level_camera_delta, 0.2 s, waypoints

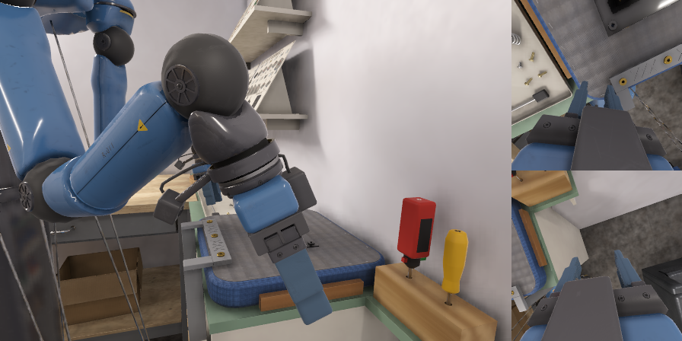R 50 168 276, 42 91 5, 13 0 -99, 64. L -130 249 883, 23 97 -12, -35 -3 -93, 34. Base. Camera 368, 0 17 98, 100 -1 0

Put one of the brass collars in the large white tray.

R500500500500499500500 L494509437507480516500 B500500500
